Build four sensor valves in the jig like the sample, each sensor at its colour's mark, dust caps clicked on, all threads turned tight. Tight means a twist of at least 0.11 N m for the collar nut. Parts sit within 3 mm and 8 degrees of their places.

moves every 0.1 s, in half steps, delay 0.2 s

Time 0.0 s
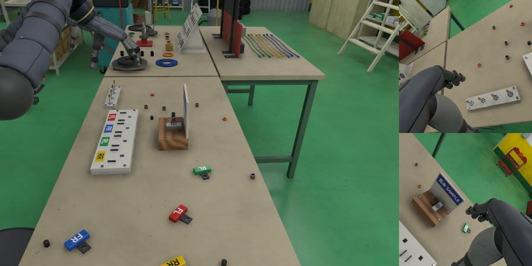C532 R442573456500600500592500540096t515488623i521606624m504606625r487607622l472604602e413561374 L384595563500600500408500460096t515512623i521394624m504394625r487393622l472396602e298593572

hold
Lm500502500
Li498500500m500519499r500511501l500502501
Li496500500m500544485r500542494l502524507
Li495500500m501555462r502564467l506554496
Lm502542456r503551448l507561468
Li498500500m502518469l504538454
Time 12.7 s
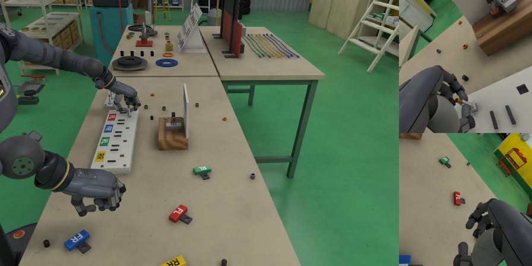C532 R451626369505600503587494549014t517527607i518567608m506544574r490540567l479539560e363557314 L433646520505600503404506473000t518465606i519446608m507455563r490457556l478458551e354613573

L498510499
L500510500
L500506500
hold
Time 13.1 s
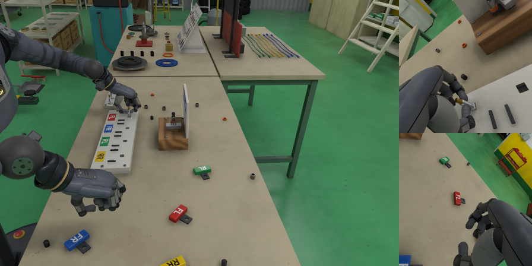C532 R451626369505600503587494549014t517527607i518567608m506544574r490540567l479539560e363557314 L433648520505600503404506473000t518465606i519446608m507455563r490457556l478458551e354613573

hold
Lt500495498i501504498
Lt500498499i500502499
Lt500501500i500499500
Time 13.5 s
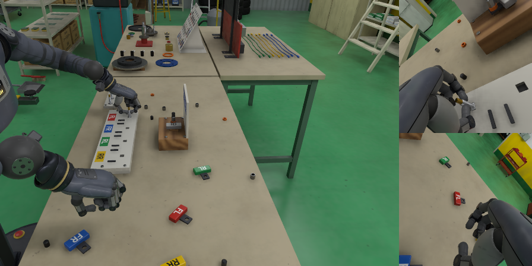C532 R451626369505600503587494549014t517527607i518567608m506544574r490540567l479539560e363557314 L433648520506600503404506473000t518465606i519446608m507455563r490457556l478458551e353613573

L500498500t500503500i500498500
L500490500t500504501i499497500
L500478500498500499500t500505501i499496500
L499458502t500507500i499489500m500501505r500502503l500501501
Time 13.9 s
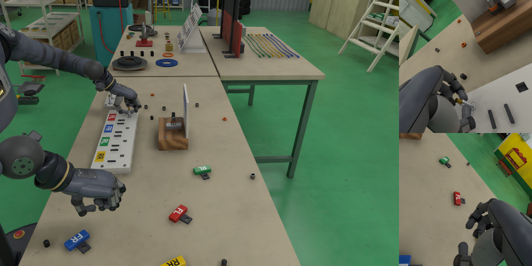C532 R451626369505600503587494549014t517527607i518567608m506544574r490540567l479539560e363557314 L433648520505600503404506473003t518467606i519444608m507455563r490457556l478458551e353613573

L496444510t500504500m500502507r500501503l500502505e508472514
L480450540m500502507r500502507l500501504e471454532
L461468575m500500506r500501503l500501503
L449484595m500499504r500503504l500500502
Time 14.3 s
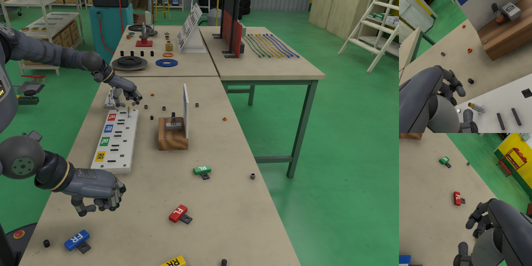C532 R451626369505600503587494549014t517527607i518567608m506544574r490540567l479539560e363557314 L433639522506600502404506473014t518474607i518433608m507457568r490458559l478460554e355610575

L446496600499502502500m500499503r500501503
L448500600r500500504l501500502
L451500599500502500500r500500502
L449498598r500500502l501500502
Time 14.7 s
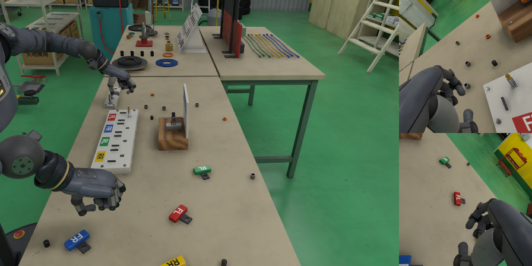C532 R451626369505600503587494549014t517527607i518567608m506544574r490540567l479539560e363557314 L422636542505600502404506474014t518474607i518432608m507457573r490461564l478460557e335595584

L448500600498502499500r500500501
L448506600
L449510598500502500500l500501501
L454518591e463440480
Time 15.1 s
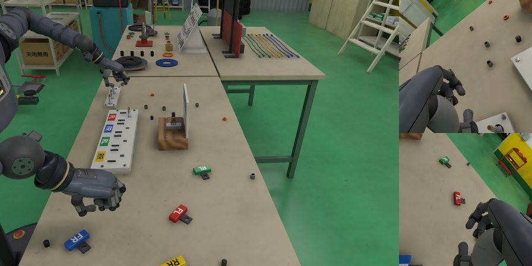C532 R451626369505600503587494549014t517527607i518567608m506544574r490540567l479539560e363557314 L411636563506600501403506475014t518474607i518432608m507457574r490460566l479460559e313572585

L461522579m500500501
L472522558
L480518537
L490510517
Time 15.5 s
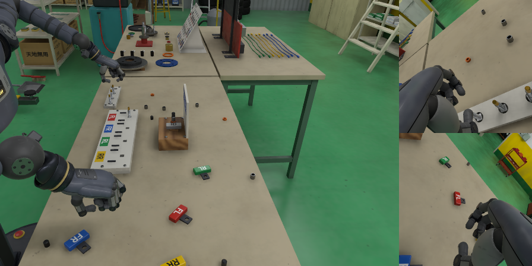C532 R451626369505600503587494549014t517527607i518567608m506544574r490540567l479539560e363557314 L402640581506600501403506476014t518474607i518432608m506457574r490460566l479461560e305558581

hold
hold
hold
hold
L503514495500502500500
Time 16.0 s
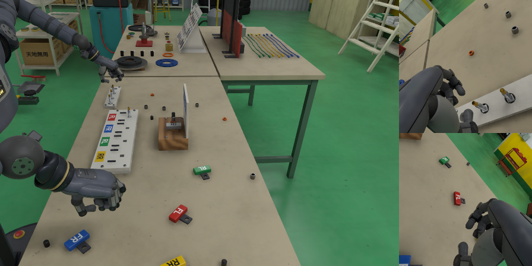C532 R451626369505600503587494549014t517527607i518567608m506544574r490540567l479539560e363557314 L400642585506600501403506476014t518474607i518432608m506457575r490460566l479461560e304556580

L506528490
L505534491
L503530495
L501526498
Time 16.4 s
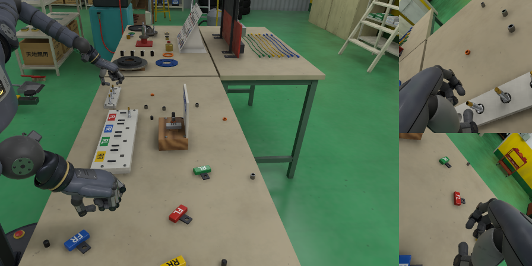C532 R451626369505600503587494549014t517527607i518567608m506544574r490540567l479539560e363557314 L401646583506600501403506476014t518474607i518432608m506457575r490460566l479461560e305558581

L501522498
L500514500
hold
hold
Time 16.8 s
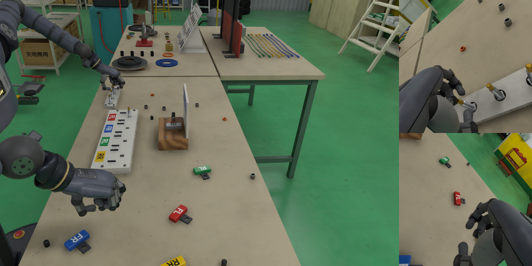C532 R451626369505600503587494549014t517527607i518567608m506544574r490540567l479539560e363557314 L401651583505600501403506476014t518474607i518432608m506457575r490460566l479461560e307562582

hold
Lt500495500i500505500
hold
Li501505500
Li501505500
Lt500499500i501505500
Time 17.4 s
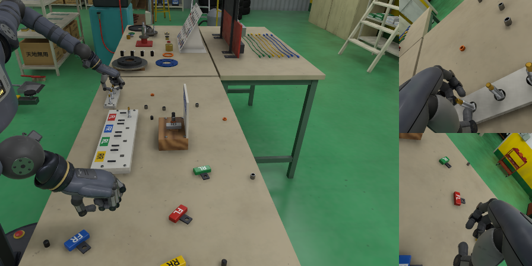C532 R451626369505600503587494549014t517527607i518567608m506544574r490540567l479539560e363557314 L401651583506600501403506476009t518470607i518436608m507457575r490460566l479461560e307563583

Lt500498500i500505500
Lt500497500i500505500
Lt500496500i500505500
Lt500496499i501505499
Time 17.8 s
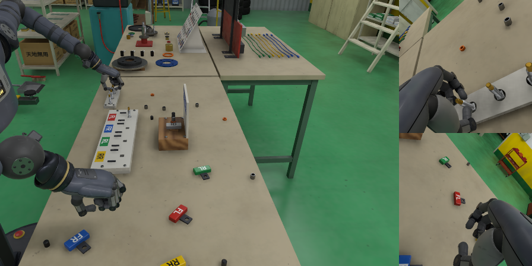C532 R451626369505600503587494549014t517527607i518567608m506544574r490540567l479539560e363557314 L401651583506600501403506476004t518468607i519442608m507457575r490460566l479461560e307563583

Lt500500499i500501499
Lt500498497i501503497m500500498r500499498l500499499
Lt501496496i501505496m500500497r500500497l501500497
L500496500t501494497m500500497r500500497
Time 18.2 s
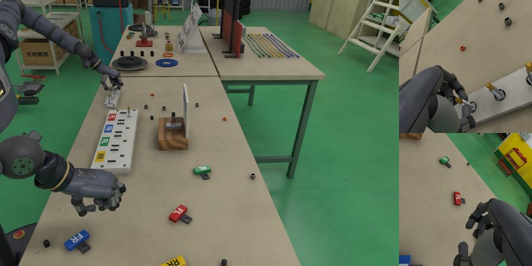C532 R451626369505600503587494549014t517527607i518567608m506544574r490540567l479539560e363557314 L401651583506600501403506476000t517466607i519445609m507457575r490460566l479461560e307562583

L500488500i501506498m500500497r500500497l501500497
L500482500m500500497r500500497l501500497
L498478499m500500497r500500497
L500468496i501506497m500500497r500500497l500500498
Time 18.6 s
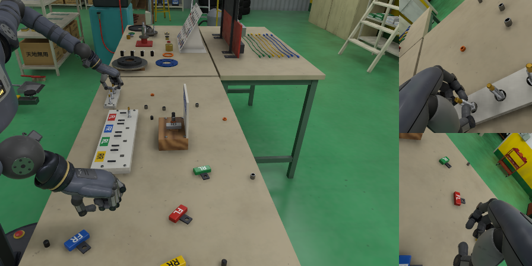C532 R451626369505600502587494549014t517527607i518567608m506544574r490540567l479539560e363557314 L401650583506600501403506476000t518465606i519445607m507456571r490460563l479461557e307562582

L504452490
L512440472t500494497m500500497r500499497l500499498
L523436446
L531444423m500500497l500499498
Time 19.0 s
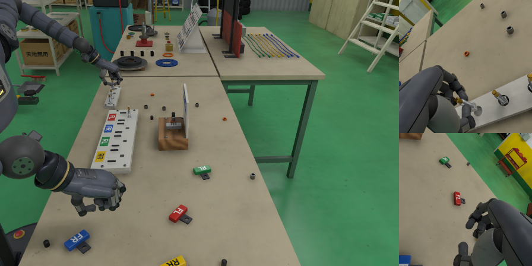C532 R451626369505600502587494549014t517527607i518567608m506544574r490540567l479539560e363557314 L401643582506600501403506476000t518466606i519446608m507456568r491460560l479461554e305558581

L536460410m500500497r499499499
L541474403
L543486400
L542494397500502500500m500499499r500499499l500499499
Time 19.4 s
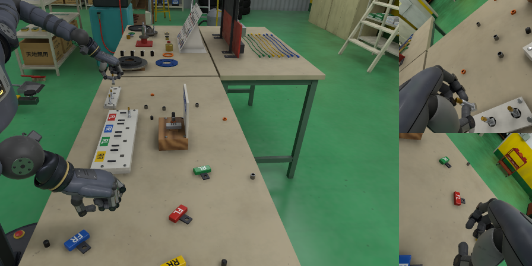C532 R451626369505600503587494549014t517527607i518567608m506544574r490540567l479539560e363557314 L408631564506600502403506476000t518465606i519446608m507456564r490459557l479460552e309566584

L542498397
L542500397e613618492
L542502397e624608477
L542508397e626596462
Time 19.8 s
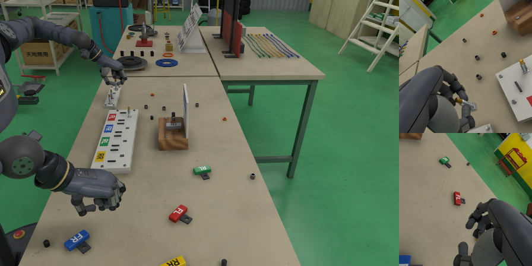C532 R451626369505600502587494549014t517527607i518567608m506544574r490540567l479539560e363557314 L417630542506600501403506477000t518465606i519446608m507455562r490458556l478459551e329591585

L542514397e625584450
L541522398e615570439
L540530400
L536538410
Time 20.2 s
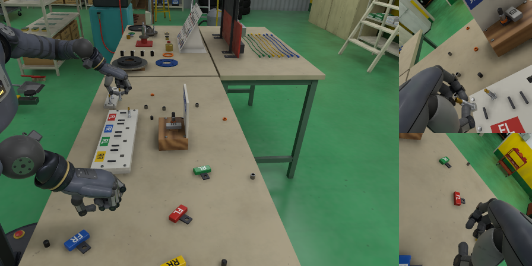C532 R451626369505600502587494549014t517527607i518567608m506544574r490540567l479539560e363557314 L425631523506600501403506477000t518465606i519446608m507455562r490458556l478459551e349605578

L532546421
L523544439
L515534460
L508520479
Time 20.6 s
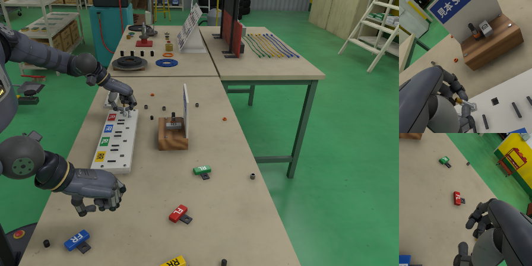C532 R451626369505600502587494549014t517527607i518567608m506544574r490540567l479539560e363557314 L434640502505600502403505477000t518465606i519446608m507455562r490458556l478459551e369619562

L502508492
hold
hold
L498504499501490498500
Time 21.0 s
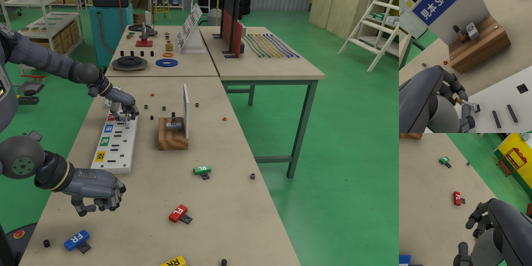C532 R451626369505600502587494549014t517527607i518567608m506544574r490540567l479539560e363557314 L435644498505600502403506477000t518465606i519446608m507455562r490458556l478459551e370621559

L499510497502480497500
L499510497502484497500
L500508500
L501508503
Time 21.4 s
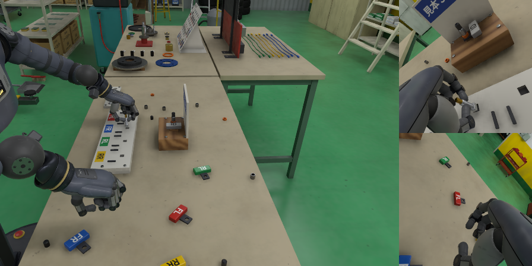C532 R451626369505600503587494549014t517527607i518567608m506544574r490540567l479539560e363557314 L435645498507600503405507469000t518465606i519446608m507455562r490458556l478459551e371623557

L501508505
L501506503
L500506500
L500508500t502495497r500499499e502496501
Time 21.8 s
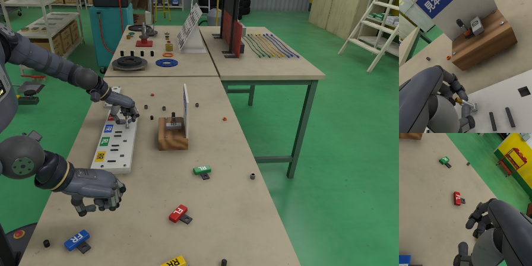C532 R451626369505600503587494549014t517527607i518567608m506544574r490540567l479539560e363557314 L436647498507600503406508468000t518465606i519446608m507455562r490458556l478459551e371623557

L500508500
L500504500
L500502500
hold
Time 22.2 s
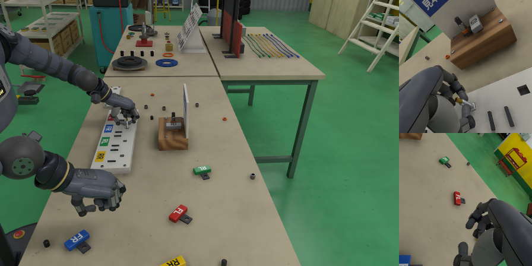C532 R451626369505600503587494549014t517527607i518567608m506544574r490540567l479539560e363557314 L436648498507600503406508468000t518466606i519446608m507455562r490457556l478459551e371623557

hold
Lt500497499i500503498
Lt500500501i500501500
Lt500502500i500498500
L500500500t500503500i500497500
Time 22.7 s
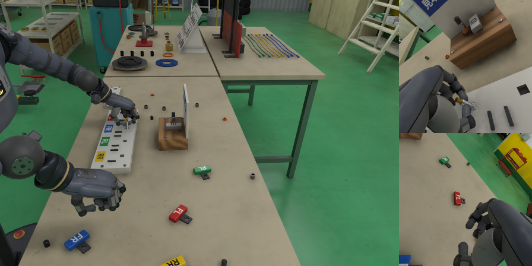C532 R451626369505600503587494549014t517527607i518567608m506544574r490540567l479539560e363557314 L435649498507600503406508468000t518466606i519446608m507455562r490457556l478459551e370623557

L500492500499500502500t500504501i500496500
L500480500498500503500t500507501i499490500m500501503r500501502l500501501
L500460500496500502500t500505500i499490500m500501507r500502506l500502505
L496446507m500502507r500501504l500501504
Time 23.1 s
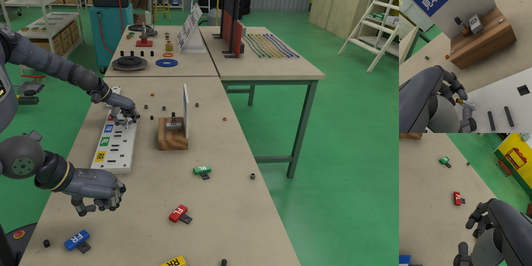C532 R451626369505600503587494549014t517527607i518567608m506544574r490540567l479539560e363557314 L436647498507600503406507468006t518470607i519442608m507455562r490457556l478459551e371623557

L483450536500502500500t499500499i499497500m500500506r500503504l500501503
L467464569m500500505r500501505l501501504
L456482591500502500500l501501504e418460576
L454494598500504500500m499500503l501500504
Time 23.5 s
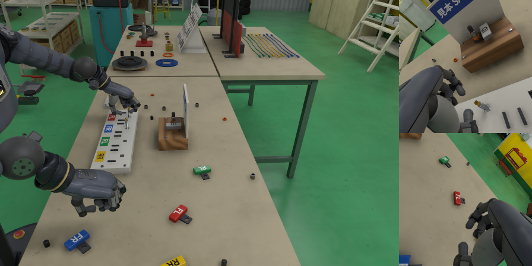C532 R451626368505600503587494549014t517527607i518567608m506544574r490540567l479539560e363557314 L432637505506600502405506469014t517473606i517433608m507457571r490461562l478461556e368618563

L454500598r500500502
L455500597499504502500r500500501
L454500598499504502500
L453500600500504500500
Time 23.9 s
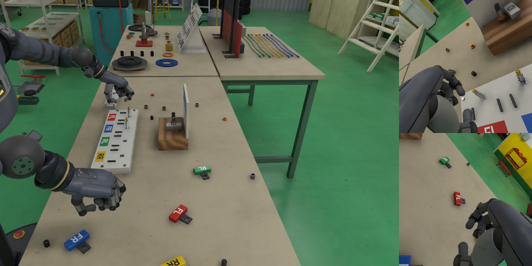C532 R451626369505600503587494549014t517527607i518567608m506544574r490540567l479539560e363557314 L424636524506600502405506471013t517473606i517433608m506457574r490460566l479461559e351610576

L453500600500504500500
L454502598500504500500
L456506599
L455512597500504500500
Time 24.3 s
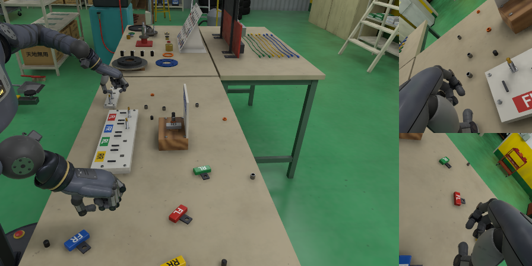C532 R451626369505600503587494549014t517527607i518567608m506544574r490540567l479539560e363557314 L412637548505600501404506474013t517473606i517433608m506457574r490460566l479461560e319581586

L460518588
L465522577e464436483
L474520557
L484514537
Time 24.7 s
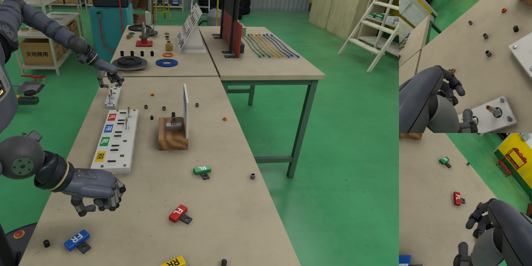C532 R451626369505600503587494549014t517527607i518567608m506544574r490540567l479539560e363557314 L405640564505600501403506476013t517473606i517433608m506457574r490460566l479461560e309562583

L492508516500502500500
hold
hold
L501516494
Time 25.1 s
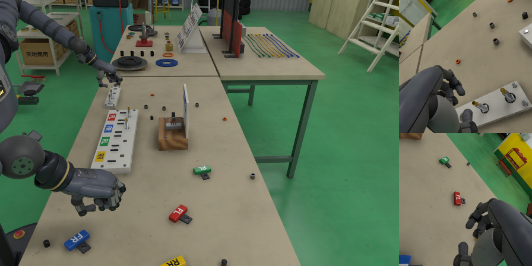C532 R451626369505600503587494549014t517527607i518567608m506544574r490540567l479539560e363557314 L402642571506600501403506477013t517473606i517433608m506457574r490460566l479461560e306557581

L505530489500498500500
L506534490
L503528495
L499524497
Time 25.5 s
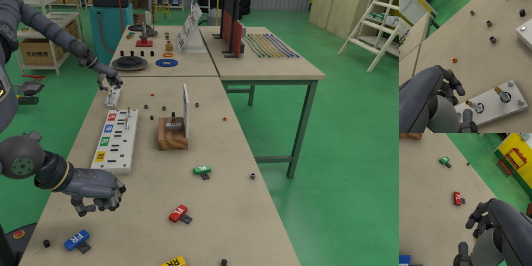C532 R451626369505600503587494549014t517527607i518567608m506544574r490540567l479539560e363557314 L402646570506600501403506476013t517473606i517433608m506457574r490460566l479461560e307560582

L499522497
L500512500
hold
L500500500
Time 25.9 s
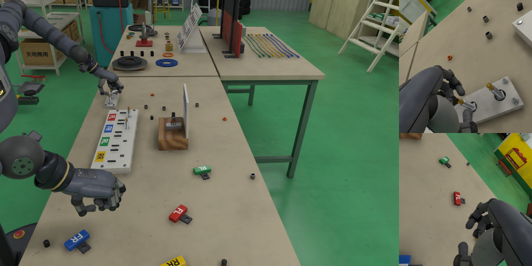C532 R451626369505600503587494549014t517527607i518567608m506544574r490540567l479539560e363557314 L402651569506600501403506476013t517473606i517433608m506457574r490460566l479461560e309564583

hold
Lt500496500i500505500
Lt501495500i501505500
Li501505500
Li501506500
Lt500499500
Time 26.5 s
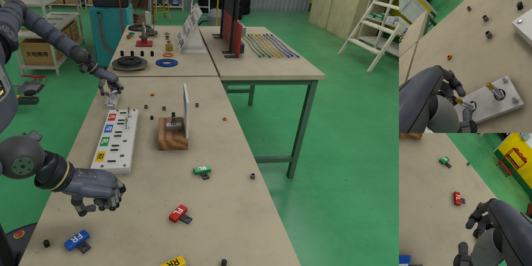C532 R451626369505600503587494549014t517527607i518567608m506544574r490540567l479539560e363557314 L402651569506600501403506476009t517471606i517436608m506457574r490460566l479461560e309565583

Lt499499500i500506500
Lt499497500i500506500
Lt500496500i501506500
Lt500496500i501506499
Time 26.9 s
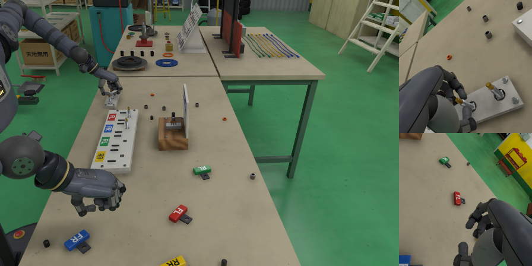C532 R451626369505600503587494549014t517527607i518567608m506544574r490540567l479539560e363557314 L402651569506600501403506476004t518468606i518442608m506457574r490460566l479461560e309565583

Lt500500499i500502498
Lt501498498i501504497m500499498r500499498l500500498
Lt501495496i501506495m501500497r500500497
Lt501494497i501505497l501500497
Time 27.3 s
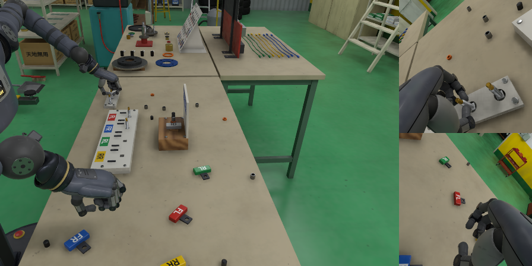C532 R451626369505600503587494549014t517527607i518567608m506544574r490540567l479539560e363557314 L402651569506600501403506476000t517467607i519445609m506457574r490460566l479461560e309565583

L500494500t500494498i501507497m500500497r500500497
L500486500m500500497r500500497l501499497
L500478500m500500497r500500497
L501474498t501494497m500500497r500500497l500500498
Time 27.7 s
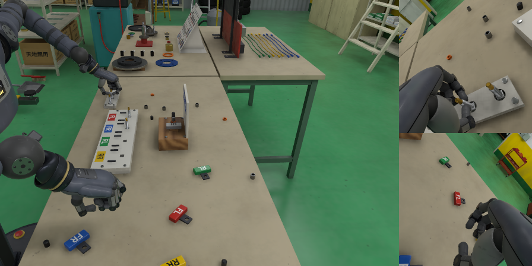C532 R451626369505600503587494549014t517527607i518567608m506544574r490540567l479539560e363557314 L402651569506600501403506476000t518466606i519446608m507457571r490460563l479461557e309564583

L503462495m500500497r500500497l500500498
L505450484
L513440463m500500497r499499498l500499498
L522438441
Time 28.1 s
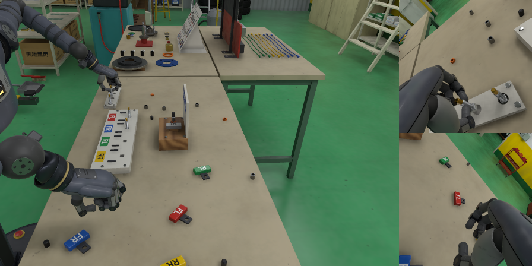C532 R451626369505600502587494549014t517527607i518567608m506544574r490540567l479539560e363557314 L403645569506600501403506476000t518466606i519446609m507457567r491460559l479460554e308561583

L532450421
L538464408m500499498r500499499l500499499
L539480402500498500500
L540488400
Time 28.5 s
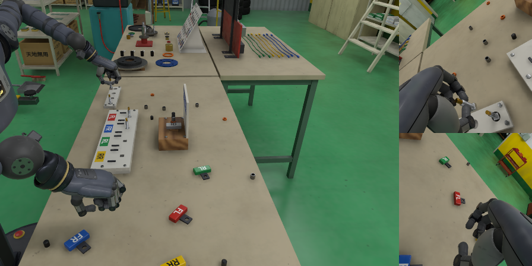C532 R451626368505600503587494549014t517527607i518567608m506544574r490540567l479539560e363557314 L407633557506600501403506476000t518466606i519446609m507457564r490459557l479459552e310565584

L539496397m500499500r500498499e621640487
L539498397
L539500397
L539502397
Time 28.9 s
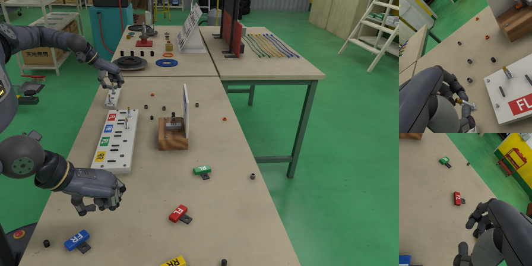C532 R451626369505600502587494549014t517527607i518567608m506544574r490540567l479539560e363557314 L415630536506600501403506475000t518466606i519446609m507455563r490458556l478458551e330593585

L541504398
L538506399
L538510399e605536421
L538518399e591528420
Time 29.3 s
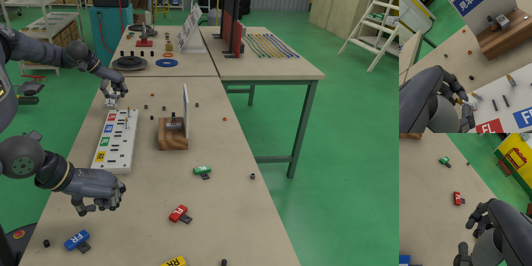C532 R451626369505600502587494549014t517527607i518567608m506544574r490540567l479539560e363557314 L424630514506600501403506475000t518466606i519446609m507455563r490457556l478458551e358612572

L536528403
L536536407
L532540417
L526542431
